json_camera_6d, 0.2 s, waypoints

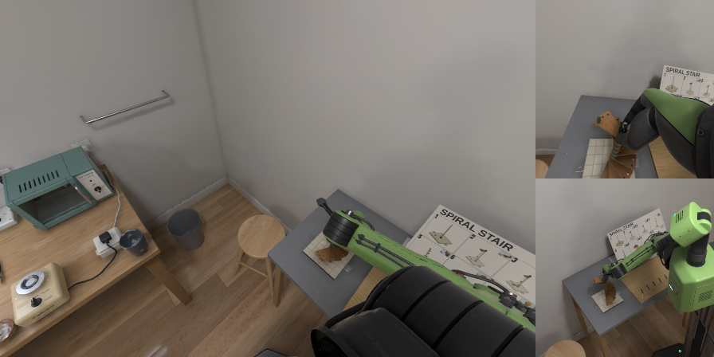R 246 156 715, -10 41 91, 93 -28 23, 3, tips 16 34 124, 16 59 125, 7 45 63, -10 43 55. Base. Head -29 46. Camera 828, 0 -70 -72
{"arm": {"position": [0.246, 0.156, 0.715], "rotation": [-0.353, -0.865, 0.357, 0.930, -0.285, 0.231], "gripper": 0.003, "thumb": [0.016, 0.034, 0.124], "index": [0.016, 0.059, 0.125], "middle": [0.007, 0.045, 0.063], "ring": [-0.010, 0.043, 0.055]}, "base": [0.000, 0.000, 0.000], "head": [-0.499, 0.801]}

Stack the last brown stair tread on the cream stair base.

{"arm": {"position": [0.246, 0.156, 0.715], "rotation": [-0.330, -0.875, 0.355, 0.939, -0.266, 0.216], "gripper": 0.000, "thumb": [0.017, 0.045, 0.121], "index": [0.018, 0.050, 0.122], "middle": [0.007, 0.044, 0.063], "ring": [-0.010, 0.043, 0.056]}, "base": [0.000, 0.000, 0.000], "head": [-0.498, 0.801]}
